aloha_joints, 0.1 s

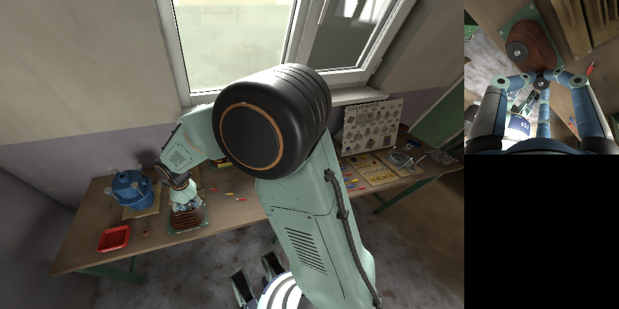R joints -27 19 110 -8 40 106, 386 203 844, 1 0 -100, 28 -96 0, 21, tips 0 -18 146, 16 3 145, -13 15 146. Torso joints 177. Base. Head -26 46. Camera 52 175 1428, 63 -30 -72, -44 -90 0
[-0.467, 0.333, 1.928, -0.132, 0.707, 1.843, 0.15, 0.000, -0.018, 0.146, 0.016, 0.003, 0.145, -0.013, 0.015, 0.146, 0.177, 0.000, 0.000, 0.000, -0.451, 0.800]

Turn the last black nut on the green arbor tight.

[-0.469, 0.329, 1.932, -0.134, 0.707, 1.950, 0.04, 0.001, -0.001, 0.137, -0.011, 0.006, 0.133, 0.001, -0.012, 0.132, 0.177, 0.000, 0.000, 0.000, -0.451, 0.800]
